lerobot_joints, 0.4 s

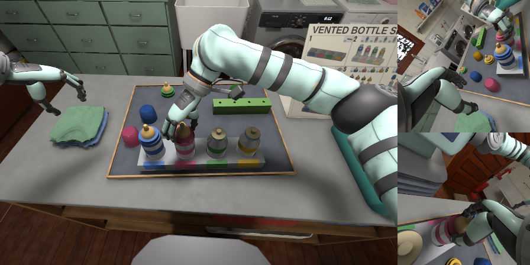R joints 87 29 -60 89 140 -93 -27, 404 64 141, -1 1 -100, -64 77 2, 43, tips 13 12 105, 18 67 105, 4 68 105. L joints 52 115 -37 124 130 -54 9, 419 326 215, 0 0 -100, -82 58 -1, 46, tips 12 -10 105, 18 -68 105, 3 -69 105. Torso joints 218. Base. Head 3 45. Camera 152 8 492, 59 4 -81, 6 -100 -1
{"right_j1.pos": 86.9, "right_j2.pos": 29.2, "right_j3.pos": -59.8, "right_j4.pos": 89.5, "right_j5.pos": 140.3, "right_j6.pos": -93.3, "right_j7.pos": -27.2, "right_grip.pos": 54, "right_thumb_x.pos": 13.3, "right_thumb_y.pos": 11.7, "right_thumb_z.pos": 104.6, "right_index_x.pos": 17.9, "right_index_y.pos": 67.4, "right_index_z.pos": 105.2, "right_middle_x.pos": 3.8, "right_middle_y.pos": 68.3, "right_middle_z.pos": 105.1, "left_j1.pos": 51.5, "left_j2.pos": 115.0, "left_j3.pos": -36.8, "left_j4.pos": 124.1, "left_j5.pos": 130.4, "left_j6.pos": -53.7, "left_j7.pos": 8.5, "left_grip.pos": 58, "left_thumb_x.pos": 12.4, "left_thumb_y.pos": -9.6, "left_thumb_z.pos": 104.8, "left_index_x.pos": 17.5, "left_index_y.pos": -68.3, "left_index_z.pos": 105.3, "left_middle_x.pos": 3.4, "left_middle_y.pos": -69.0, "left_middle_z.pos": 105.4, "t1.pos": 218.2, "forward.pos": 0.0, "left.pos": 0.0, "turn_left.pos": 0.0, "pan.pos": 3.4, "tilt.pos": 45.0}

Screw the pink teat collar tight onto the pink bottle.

{"right_j1.pos": 87.7, "right_j2.pos": 39.7, "right_j3.pos": -65.9, "right_j4.pos": 111.9, "right_j5.pos": 99.9, "right_j6.pos": -68.2, "right_j7.pos": 29.7, "right_grip.pos": 36, "right_thumb_x.pos": 14.5, "right_thumb_y.pos": 40.7, "right_thumb_z.pos": 97.5, "right_index_x.pos": 16.8, "right_index_y.pos": 48.0, "right_index_z.pos": 101.4, "right_middle_x.pos": 4.4, "right_middle_y.pos": 57.7, "right_middle_z.pos": 103.1, "left_j1.pos": 51.6, "left_j2.pos": 114.5, "left_j3.pos": -36.7, "left_j4.pos": 123.6, "left_j5.pos": 130.5, "left_j6.pos": -54.1, "left_j7.pos": 8.5, "left_grip.pos": 58, "left_thumb_x.pos": 12.6, "left_thumb_y.pos": -9.0, "left_thumb_z.pos": 104.8, "left_index_x.pos": 17.5, "left_index_y.pos": -68.4, "left_index_z.pos": 105.3, "left_middle_x.pos": 3.3, "left_middle_y.pos": -69.7, "left_middle_z.pos": 105.3, "t1.pos": 217.3, "forward.pos": 0.1, "left.pos": 0.1, "turn_left.pos": 0.0, "pan.pos": 3.4, "tilt.pos": 45.0}
